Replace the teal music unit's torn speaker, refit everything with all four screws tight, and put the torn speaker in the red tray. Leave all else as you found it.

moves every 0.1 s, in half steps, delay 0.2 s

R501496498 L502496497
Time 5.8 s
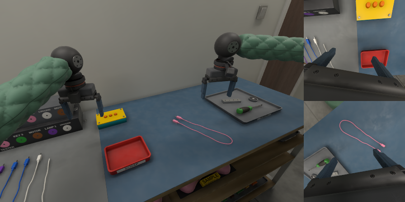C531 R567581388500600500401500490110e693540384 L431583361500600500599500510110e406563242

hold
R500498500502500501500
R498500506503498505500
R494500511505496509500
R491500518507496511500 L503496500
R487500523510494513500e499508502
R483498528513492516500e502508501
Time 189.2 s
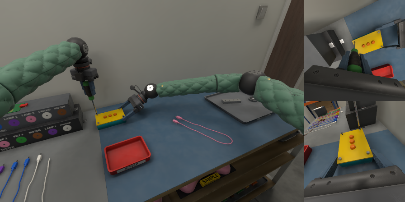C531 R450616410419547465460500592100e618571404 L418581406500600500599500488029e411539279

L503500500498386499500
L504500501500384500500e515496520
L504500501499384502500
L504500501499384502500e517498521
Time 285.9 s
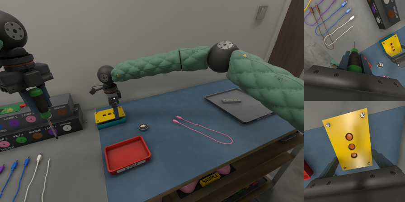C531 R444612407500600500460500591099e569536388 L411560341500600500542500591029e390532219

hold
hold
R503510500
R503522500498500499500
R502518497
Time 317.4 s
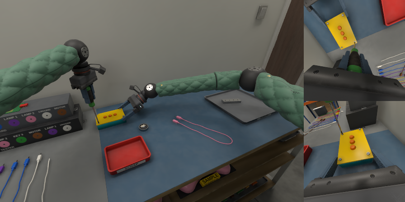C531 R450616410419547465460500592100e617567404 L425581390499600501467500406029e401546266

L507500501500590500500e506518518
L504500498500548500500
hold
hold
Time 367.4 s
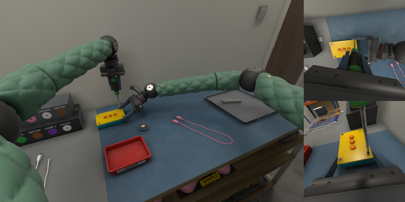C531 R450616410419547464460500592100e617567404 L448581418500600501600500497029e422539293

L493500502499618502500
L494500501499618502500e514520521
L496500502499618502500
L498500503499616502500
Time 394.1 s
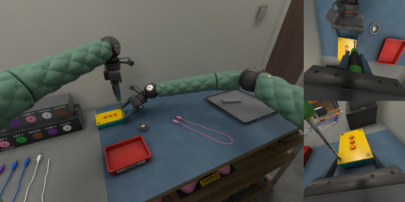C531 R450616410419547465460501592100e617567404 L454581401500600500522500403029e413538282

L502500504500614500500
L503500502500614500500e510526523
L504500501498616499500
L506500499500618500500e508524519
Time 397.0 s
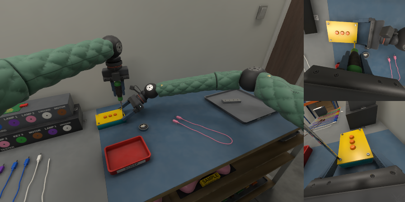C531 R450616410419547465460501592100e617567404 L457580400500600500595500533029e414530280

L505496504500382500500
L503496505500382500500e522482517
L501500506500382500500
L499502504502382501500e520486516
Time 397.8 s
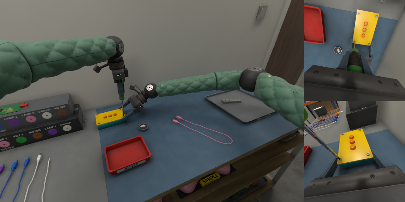C531 R450616410419547465460501592100e617567404 L458581402500600500463500593029e420519281

L499500489500616500500e490540513
L496500489498614499500e490542513
L496500489498618499500e490542510
L495500491498616499500e493540515
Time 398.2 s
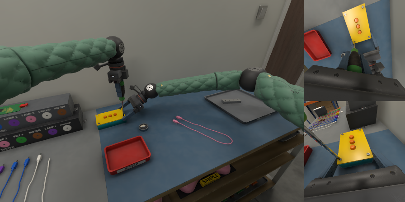C531 R450616410419547465460501592100e617567404 L458581401499600500525500597029e418523280

L493500492500616500500e493542515
L492500494498616499500e495542516
L491500495500616500500e496540517
L492500497500618500500e499534517
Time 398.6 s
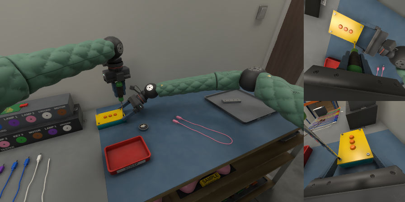C531 R450616410419547465460501592100e617567404 L457581400500600500588500547029e415529280

L493500499500614500500e500532516
L493500499500616500500
L494500501500616500500e502534520
L496500502500616500500
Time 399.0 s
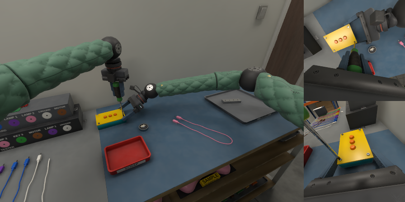C531 R450616410419547465460501592100e617567404 L455581400500600500594500467029e413534280

L498500503499616502500e508528522
L498500503500614500500
L499500504500614500500e508528522
L499500504500614500500
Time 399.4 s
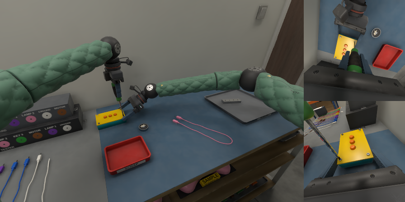C531 R450616410419547465460501592100e617567404 L454581401500600500539500408029e413538281

L502500504500614500500e508524519
L503500502500616500500
L503500502500616500500e509520520
L504500501498616499500
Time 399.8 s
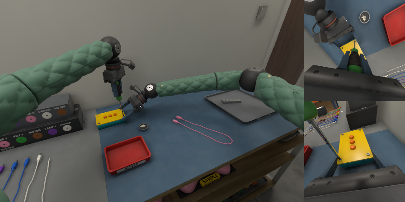C531 R450616410419547465460501592100e617567404 L454581402500600500460500409029e413542283

L504500501498600499500
L504500498500560500500
L502500497500522500500
L501500496
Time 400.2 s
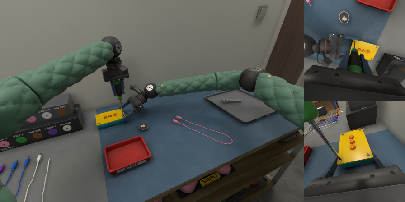C531 R450616410419547465460501592100e617567404 L455581403500600500406500465029e413544285

hold
L500498497500488500500e508502512
L497492498500454500500
L494488495500418500500e508492509
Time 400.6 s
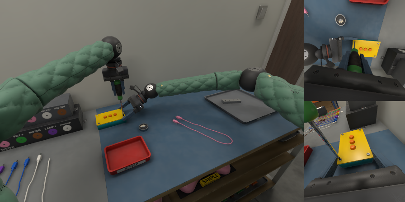C531 R450616410419547465460501592100e617567404 L455581403500600501403500475029e413545285

L493488492500394500500e506490505
L495492491500386500500e505494504
L497496490500384500500e505496504
L497496490500384500500e505494504
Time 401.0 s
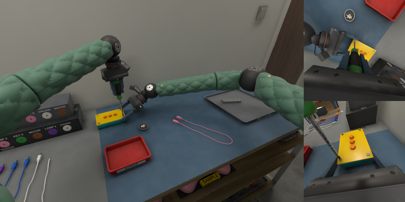C531 R450616410419547464460501592100e617566404 L454580403500600500427500431029e413542284

L499496489500386500500e505494504
L499496489500386500500e505498507
L500496490500388500500e507496508
L505496491500388500500e508492506
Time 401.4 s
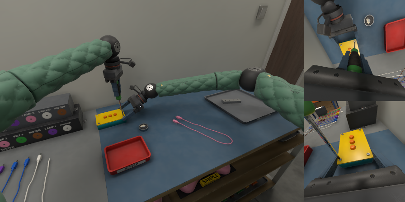C531 R450616410419547465460501592100e617566404 L454580402500600500501500400029e413539282

L506494492500388500500e509490507
L506496492500388500500e509490507
L508496493500390500500e510494510
L508496493500388500500e511492512
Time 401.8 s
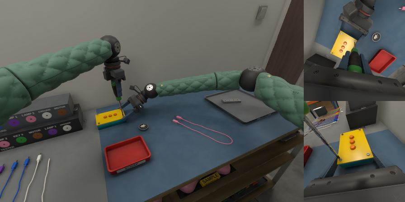C531 R450616410419547465460501592100e617567404 L455580400500600500573500431029e413535281

L508496496501386498500e511490512
L508496499501384498500e513488510
L507496501500382500500
L506496502500386500500e518490517
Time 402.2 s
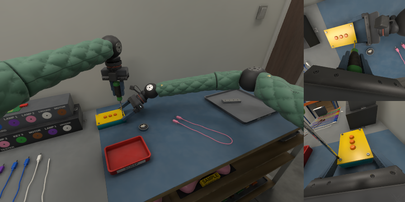C531 R450616410419547465460501592100e617566404 L456580400500600500600500504029e414531280

L506498502500386500500
L505496504500384500500e519484515
L503496505500384500500
L503496505502382501500e520482516
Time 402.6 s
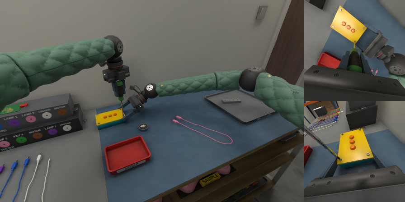C531 R450616410419547465460501592100e617567404 L457580400500600500563500578029e416526280

L502502504502384501500
L499506504500390500500e521490519
L497506500500460500500
L501500493500544500500
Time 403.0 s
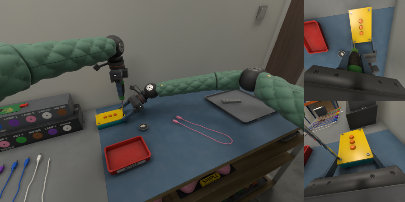C531 R450616410419547465460501592100e617566404 L458580402500600500485500599029e419521281

L500500490500600500500e490540513
L499500489500616500500e490540513
L496500489500616500500e490540513
L496500489500618500500e488544511
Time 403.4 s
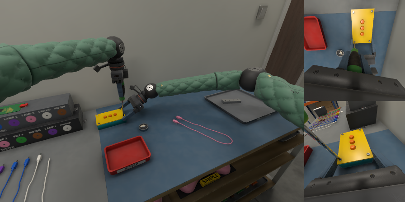C531 R450616410419547465460501592100e617567404 L458581402499600500487500599029e419522281

L495500491498618499500e491540511
L493500492498616499500e494538513
L492500494500616500500e493540512
L492500494500616500500e495542516
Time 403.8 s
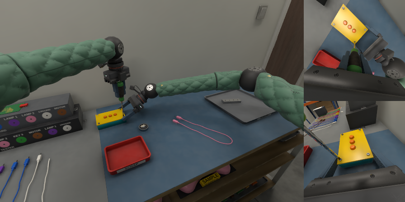C531 R450616410419547465460501592100e617567404 L457581400500600500571500570029e416527280

L492500497500618500500e498538516
L491500498500618500500e499534517
L493500499500618500500e501534518
L493500499500618500500
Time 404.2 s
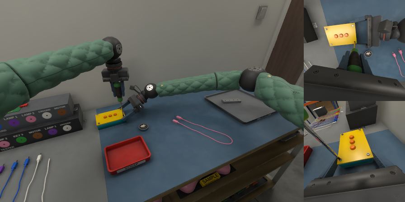C531 R450616410419547465460501592100e617567404 L456581400500600500600500496029e414532280

L494500501500616500500e504534521
L495500503500618500500
L498500503500616500500e507528521
L499500504500618500500
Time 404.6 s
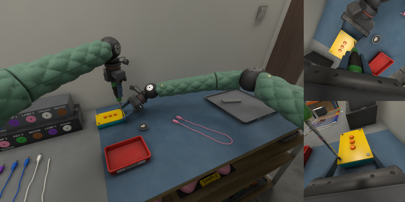C531 R450616410419547465460501592100e617567404 L455581400500600500564500423029e412537281

L502500504500616500500e510526523
L502500504500616500500
L503500502500614500500e508528522
L503500502498614499500
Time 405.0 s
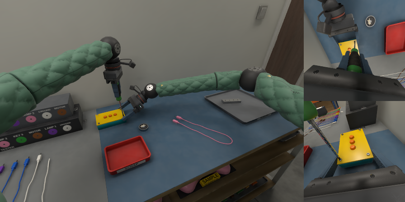C531 R450616410419547465460501592100e617567404 L454581402500600500496500400029e413540283

L504500501498614499500e509522520
L506500499498612499500
L504500498500578500500
L502500497500534500500
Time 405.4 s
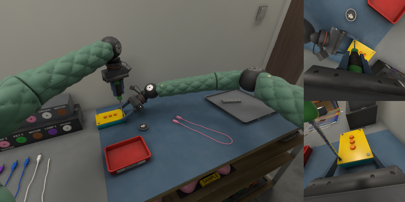C531 R450616410419547465460501592100e617567404 L455581403500600500418500443029e413543284

L500500497
hold
L500500497498496499500
L498496496500468500500e508502512
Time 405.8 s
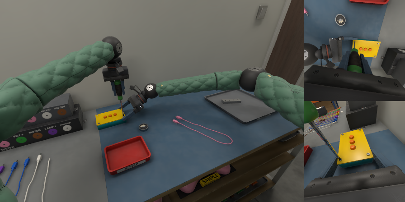C531 R450616410419547465460501592100e617567404 L456581403500600501403500475029e413545285

L495490496500430500500
L494488495500402500500e508490506
L493490492500388500500e506488505
L496494489500386500500e505492504
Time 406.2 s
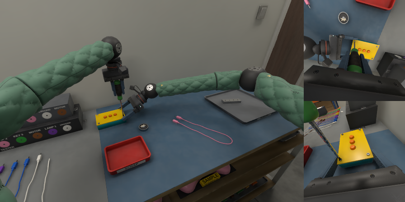C531 R450616410419547465460501592100e617567404 L455581403500600500412500453029e413544285

L496496489500382500500e505496504
L497496490500386500500e505496504
L499494489500386500500e505494504
L502496488500390500500e505494504
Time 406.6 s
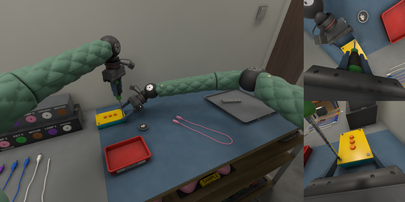C531 R450616410419547465460501592100e617567404 L454580402500600500463500407029e413540283

L503496490500392500500e506494505
L506496492500388500500e508496509
L506496492500390500500e508496509
L506498492500390500500e509492507
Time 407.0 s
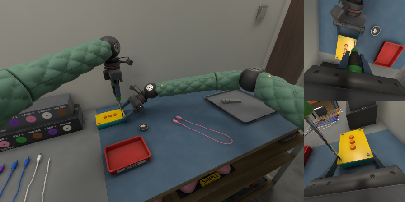C531 R450616410419547465460501592100e617567404 L454580400500600500551500414029e413537281

L507496495501390498500e509490507
L508496496501388498500e511490512
L508496499500384500500e514486511
L508496499500384500500
